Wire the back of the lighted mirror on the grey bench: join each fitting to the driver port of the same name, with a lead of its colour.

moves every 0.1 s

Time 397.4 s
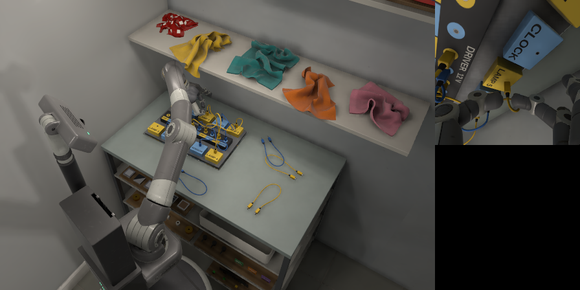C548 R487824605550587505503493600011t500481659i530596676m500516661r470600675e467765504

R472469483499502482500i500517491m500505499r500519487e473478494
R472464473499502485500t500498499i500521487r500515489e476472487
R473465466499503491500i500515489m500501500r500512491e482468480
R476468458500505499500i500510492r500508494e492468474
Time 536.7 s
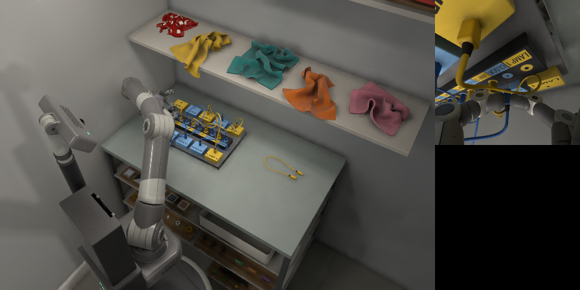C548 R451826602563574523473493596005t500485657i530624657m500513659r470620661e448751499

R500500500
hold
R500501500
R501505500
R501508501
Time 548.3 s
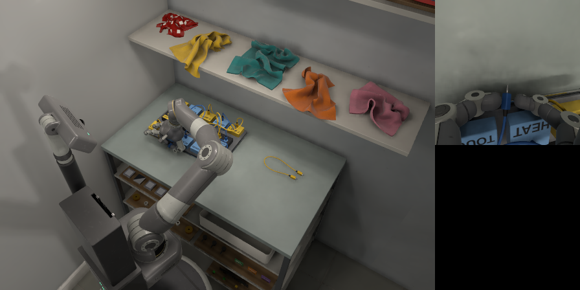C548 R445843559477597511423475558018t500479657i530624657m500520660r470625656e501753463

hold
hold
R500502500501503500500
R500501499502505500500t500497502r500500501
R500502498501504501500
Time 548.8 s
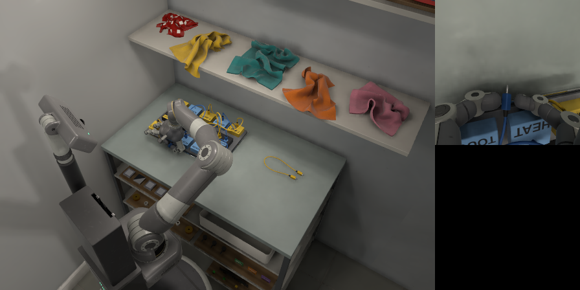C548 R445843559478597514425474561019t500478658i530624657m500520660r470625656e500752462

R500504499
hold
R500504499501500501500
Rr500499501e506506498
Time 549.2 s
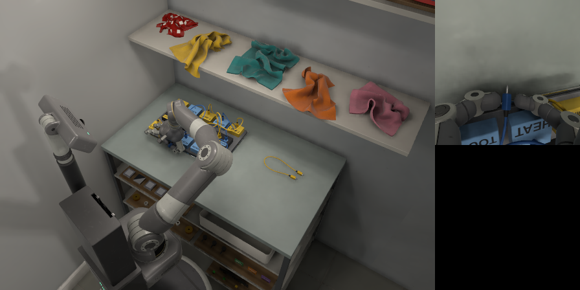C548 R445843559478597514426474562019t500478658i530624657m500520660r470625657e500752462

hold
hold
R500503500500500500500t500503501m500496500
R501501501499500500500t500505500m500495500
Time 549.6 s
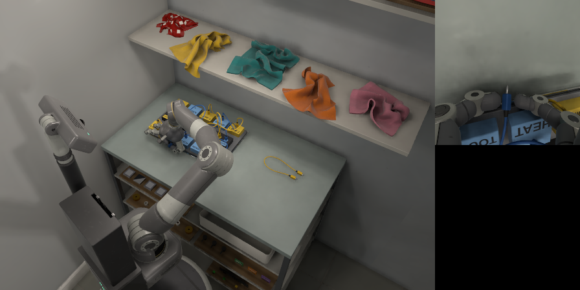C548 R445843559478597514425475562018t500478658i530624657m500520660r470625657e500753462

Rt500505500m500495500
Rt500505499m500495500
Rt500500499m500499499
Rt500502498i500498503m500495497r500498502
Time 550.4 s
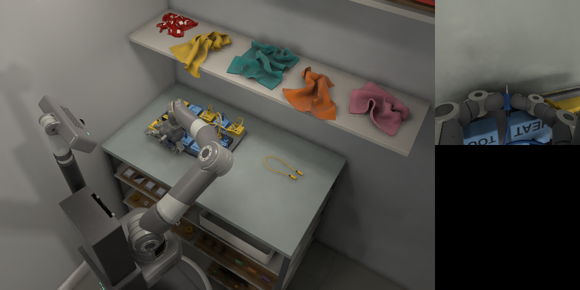C548 R445842559478596514426474561007t500483657i530617663m500514660r470621660e501753462

Rt500504498i500492506r500492506
R501501499499501499500i500492505m500492496
R501501499499500499500i500492505
R499500495498497499500i500492505r500492506
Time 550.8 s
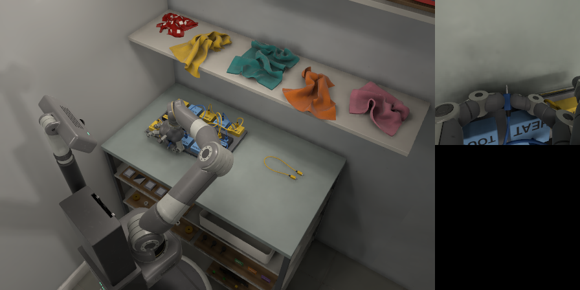C548 R445842559478596515426473561007t500484657i530608670m500514660r470620661e501753462

R497499489497494499500i500492505
R495500485495492497500t500504499i500492504r500492506
R494503483492491495500
R494505484489493492500
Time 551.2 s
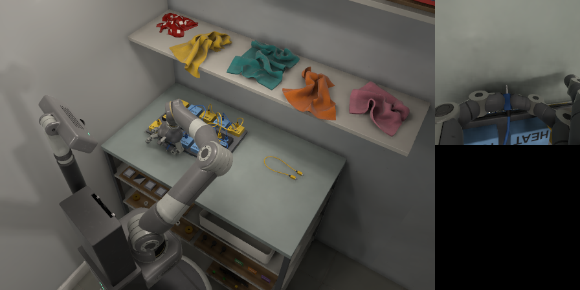C548 R444842553479598507419479555007t500484657i530598675m500514660r470615665e499752462

R495503488488495490500i500496502m500491495r500492505
R497500493492498493500r500492505
R499500498r500492505
Rr500492505
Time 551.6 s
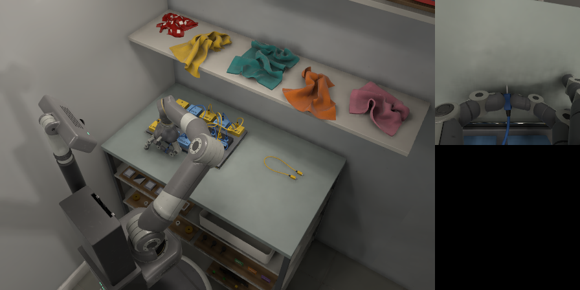C548 R443843550488599495415493553006t500484657i530596676m500514660r470606670e493749468

Rr500492505
Ri500499500r500492505
hold
Rt500503499m500493497r500497502
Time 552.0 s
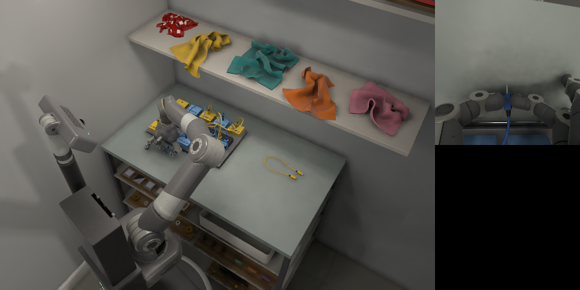C548 R442843550488599495415492553006t500484657i530594676m500514660r470604672e493749468

Rt500501500m500498499r500499500
Rt500499500m500501500r500500499
Rt500498500m500502500
Rt500496500m500503500
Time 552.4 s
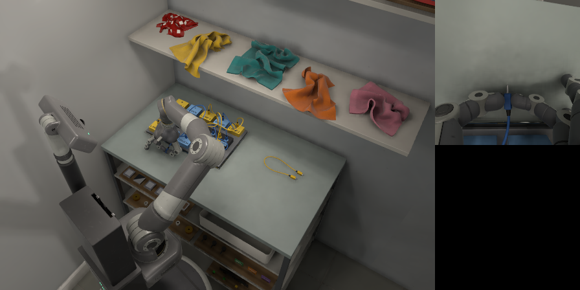C548 R443843550488599495415492553009t500483657i530595676m500515660r470605671e493749468

Rt500495500m500504500r500498501
Rt500497500
Rr500498502
Ri500500501r500497502
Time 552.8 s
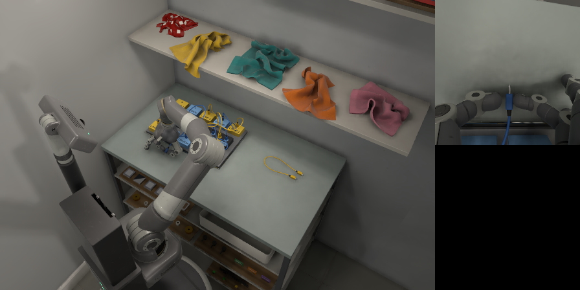C548 R443843550488599495415492553016t500479657i530595676m500519660r470605671e493749468

hold
hold
Rr500498502
Ri500501500
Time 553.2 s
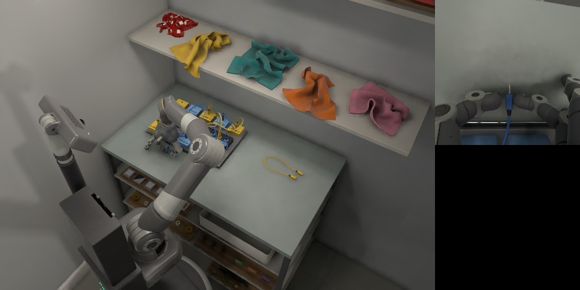C548 R443843550488599495415492553017t500479657i530595677m500519661r470605671e493749468

R501502501498499499500i500501499
R501503503497498498500i500502499r500499501
R500504504497497498500r500497502
R500505504496497498500i500499500r500496502
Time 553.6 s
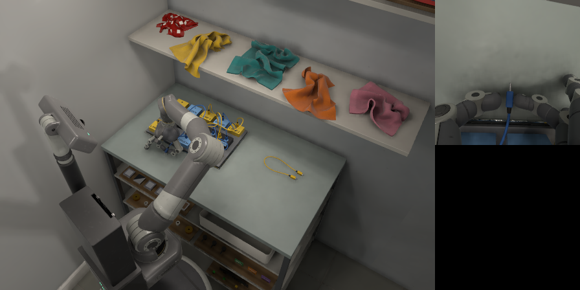C548 R443843551488599493414493550017t500479657i530597676m500519661r470605672e493750470

R499505503r500493503
Rr500495502
Rr500498501
hold
Ri500508496r500507496
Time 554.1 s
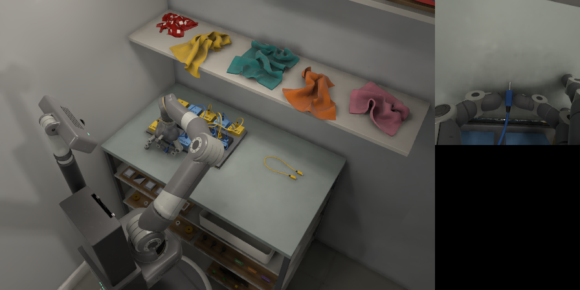C548 R443843551488599492413493549017t500479657i530595676m500519661r470604672e493750470

Ri500513493r500513491
Ri500513492r500513491
Ri500513492r500512491
Ri500513491r500512490
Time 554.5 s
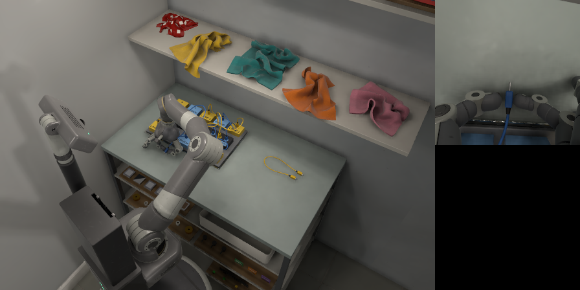C548 R443844552489599490413495549017t500479657i530609668m500519661r470619662e492750472

R500500500i500512491r500511490
Ri500512491r500506495
Rr500501499
Ri500506495r500498502
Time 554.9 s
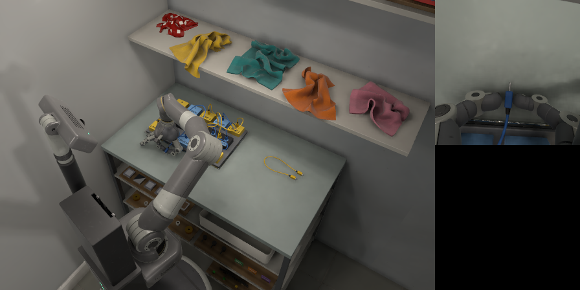C548 R443844552490599490413496549017t500479657i530624657m500519660r470627654e491750473

Ri500502498
Ri500501499
hold
hold
R499500502497501503500t500504501i500499501m500495500r500499501
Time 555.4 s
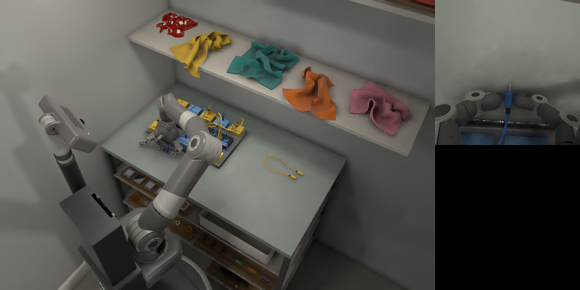C548 R443844552490599490413497549017t500479657i530626655m500519660r470626656e491750473

R499500504495502505500
R500501503496501504500t500504501m500494500
Rt500504501i500499501m500494500
Rt500500499i500499501m500496497
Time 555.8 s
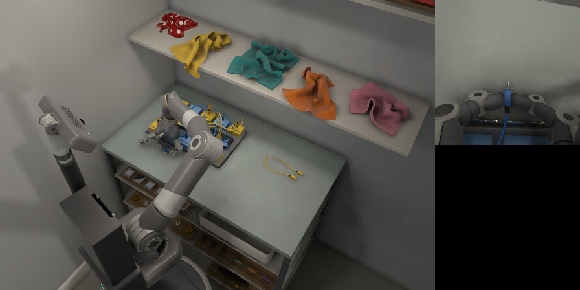C548 R443844552485598485414494551008t500483658i530625656m500514661r470625657e492753475

Rt500505496i500494505m500488492r500496503
Rt500510493i500493506m500481487r500493506
Ri500493506r500492506
Rt500508497i500492506m500487493r500492506
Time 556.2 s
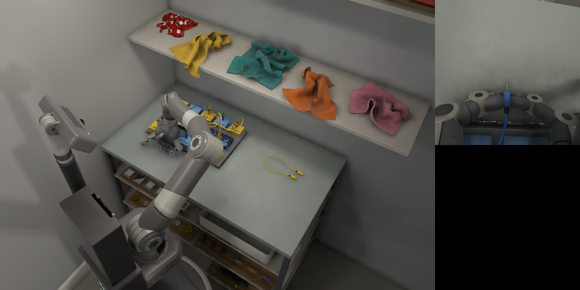C548 R443844552485598485414494551005t500484656i530619662m500512659r470620661e492753475

Rt500505499i500492506m500490496r500492506
R500500500t500507497i500492506m500488494r500492506
Rt500508496i500492505m500485492r500492506
Rt500510495i500492505m500482489
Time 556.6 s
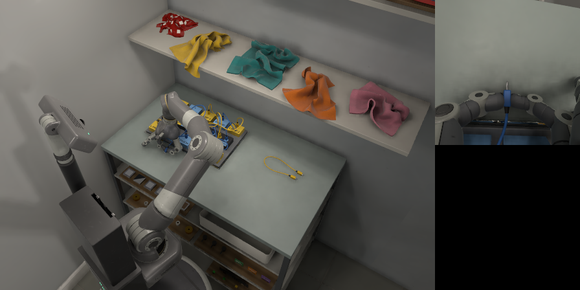C548 R442844553484598485414494551005t500484657i530609669m500512660r470616664e492753475

R500497499501500499500t500511494i500493504m500480488r500492505
R499491498503501498500t500512494i500493504m500480487r500492505
R498483498505502496500t500510494i500494503m500482488r500492505e496487487
R497475498508503495500t500508496i500494503m500485492r500492505
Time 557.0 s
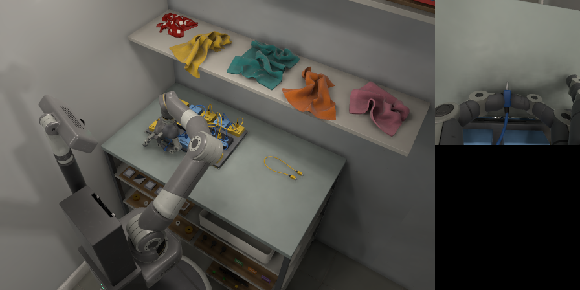C548 R442840552487599490415494552005t500484656i530601674m500512660r470608669e492750471

R496467500510506494500t500506498i500495502m500489494r500492505
R495462502511510493500i500496502r500492505
R494459507512513491500i500497501r500494503
R495457511513516490500t500508496m500486492e469472478
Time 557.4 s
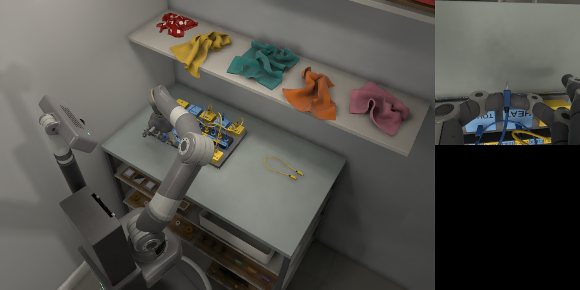C548 R440824554498600508422494563005t500484657i530596676m500512660r470599675e482737460

R495459515512518489500t500509495m500484490e466476486
R497464518511517489500t500511494m500482489r500498501
R497474516508513491500t500512494m500480488r500498501
R499483511505509494500t500513493m500478486
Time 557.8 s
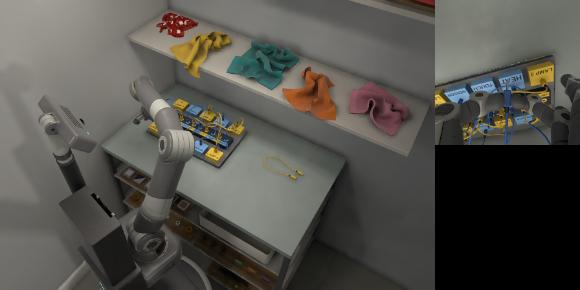C548 R439808561518596522439493579005t500484657i530594676m500512660r470596676e468729457

R500491505503505497500
R500497501r500499500
Rt500511494m500480488
Rt500508496i500498501m500485492r500497501
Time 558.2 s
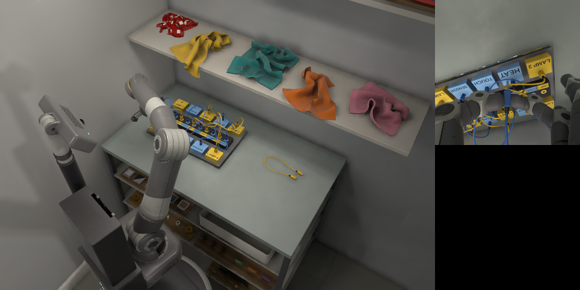C548 R439806563521595523443493582005t500485657i530594676m500512660r470594676e465728457

Rt500505498i500497501m500489495
Ri500508496m500489494r500508496
R500500500i500514493r500514493
hold
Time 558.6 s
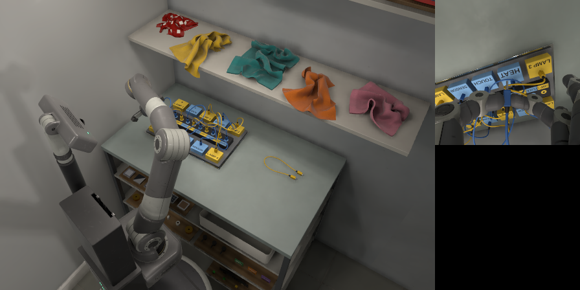C548 R439806563521595523442493581005t500484657i530597675m500513661r470597675e465728457

Ri500513492r500513492
Ri500513491r500513491
Ri500513491r500513491
Ri500512491r500512491
